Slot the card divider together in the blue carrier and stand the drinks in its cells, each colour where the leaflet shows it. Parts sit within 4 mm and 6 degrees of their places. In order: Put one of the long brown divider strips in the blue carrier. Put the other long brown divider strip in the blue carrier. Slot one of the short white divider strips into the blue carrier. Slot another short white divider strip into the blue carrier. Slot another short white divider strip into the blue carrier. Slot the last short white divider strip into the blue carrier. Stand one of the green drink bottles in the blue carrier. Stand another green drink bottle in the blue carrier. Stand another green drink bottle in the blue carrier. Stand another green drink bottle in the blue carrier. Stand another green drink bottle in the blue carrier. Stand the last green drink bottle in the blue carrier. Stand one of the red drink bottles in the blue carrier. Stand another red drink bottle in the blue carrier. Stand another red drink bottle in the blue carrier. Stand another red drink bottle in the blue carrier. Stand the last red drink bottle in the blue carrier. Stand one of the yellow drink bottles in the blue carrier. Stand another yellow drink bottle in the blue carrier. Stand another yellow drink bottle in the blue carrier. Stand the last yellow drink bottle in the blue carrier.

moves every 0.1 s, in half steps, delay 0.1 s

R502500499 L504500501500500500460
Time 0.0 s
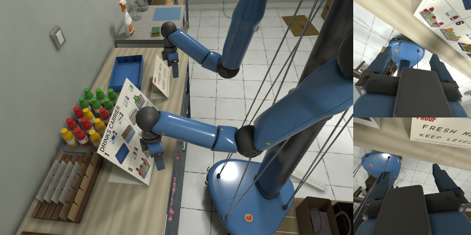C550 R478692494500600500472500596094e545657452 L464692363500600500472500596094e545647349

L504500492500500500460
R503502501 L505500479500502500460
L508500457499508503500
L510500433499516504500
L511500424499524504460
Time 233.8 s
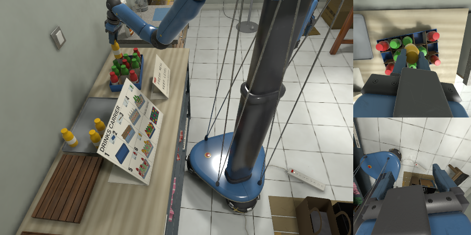C550 R669700567500600500597500525094e625665504 L391678556469595510533500594029e468646501

L526508592
L523508584
L518506561
L511502537
L504500516
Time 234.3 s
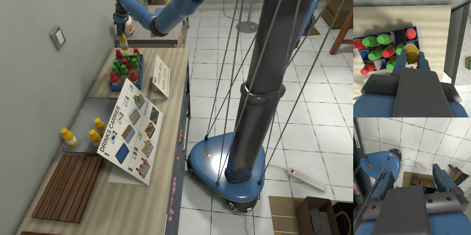C550 R669700567500600500597500525094e625665504 L398680580469595510533500594029e468638514

hold
L500498497
hold
L501500499
L500512500
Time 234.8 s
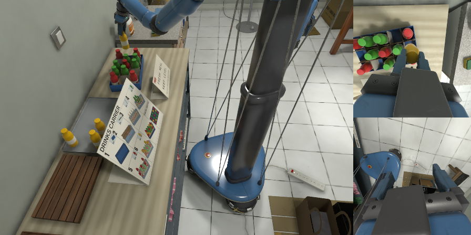C550 R669700567500600500597500525094e625665504 L398680582469595511534500594029e468637516

L500528500
L500552500
L500574500
L500590500
L500594500
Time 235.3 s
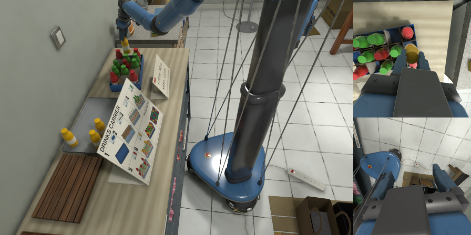C550 R669700567500600500597500525094e625665504 L398692582469595511534500594029e468637515

L501584499
L501566499
L500540500
L500520500500500500515
hold
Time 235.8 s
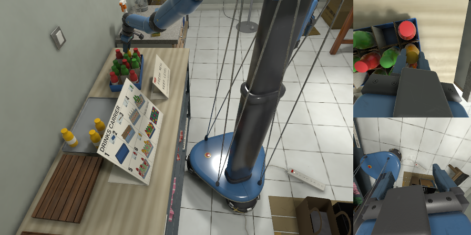C550 R669700567500600500597500525094e625665504 L398712582469595511534500594029e466634518

hold
hold
hold
hold
hold
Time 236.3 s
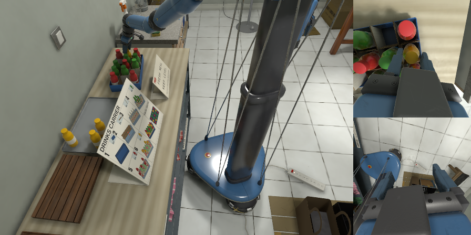C550 R669700567500600500597500525094e625665504 L398713582469595511534500594044e466633518

hold
L500478500
L499454496
L493438482
L486436460
L477446436500504500500
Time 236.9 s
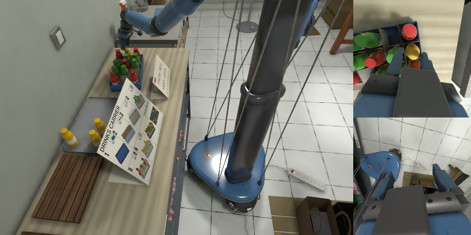C550 R669700567500600500597500525094e625665504 L397703580469595511534500594044e468637515

L470462415500506500500
L466476405500508500500
L464486403500512500500
L466492402499514499500
L469494399499514499500
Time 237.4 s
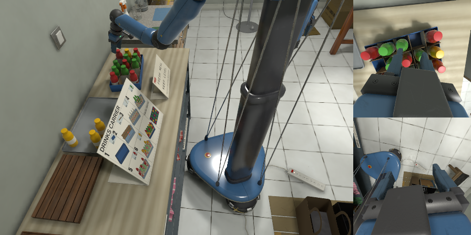C550 R669700567500600500597500525094e625665504 L389695556470595514541500591044e469647500

L470498401500514500500
L473500401499512501500
L476502401499512501500
L477504399500514500500
L479504398500514500500
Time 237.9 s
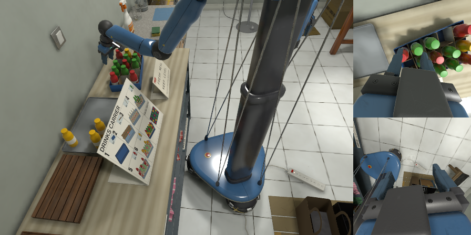C550 R669700567500600500597500525094e625665504 L381695528472595517553500585044e469653486

L484504398500514500500
L487506398500514500500
L490508398500514500500
L493510398500514500500
L496508398499514501500
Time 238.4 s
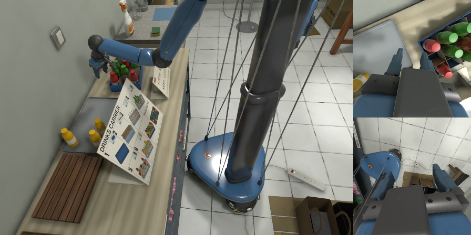C550 R669700567500600500597500525094e625665504 L377696500475594521564499577044e469655474

L500510397497512500500
L503510397499512499500
L504512398500514500500
L504512398500514500500
L508512397500514500500
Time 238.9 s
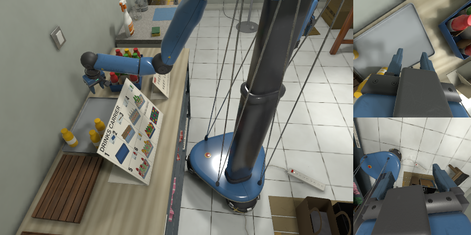C550 R669700567500600500597500525094e625665504 L378699471478594524574500568044e469656463

L511512397499512501500
L513512398497510500500
L513512398499508499500
L513512404500506500500
L512512412
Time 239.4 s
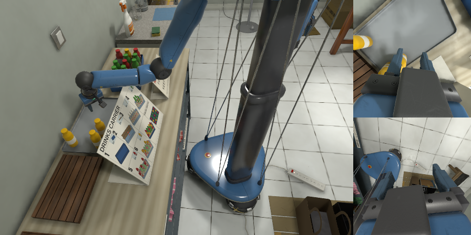C550 R669700567500600500597500525094e625665504 L381703443481595526580500560044e468654452

L509508435
L506504460
L503502483
hold
L500500500
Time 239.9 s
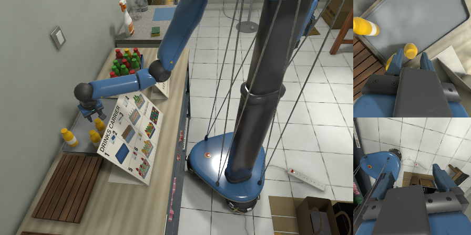C550 R669700567500600500597500525094e625665504 L383705430480594526581500559044e468653446

hold
L500502500
L500510500
L499522499
L499530499
L500532500500500500494
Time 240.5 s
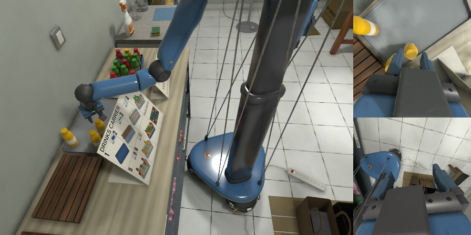C550 R669700567500600500597500525094e625665504 L382707430481595526580500559044e467653446

L500526500
L500518500
hold
L501502499500500500494
hold
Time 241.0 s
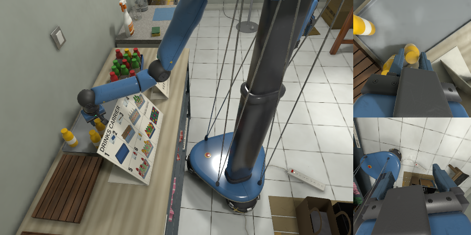C550 R669700567500600500597500525094e625665504 L382713430481595526580500559038e467653446

L500498500500500500494
hold
hold
L500482500
L497466503500500500494
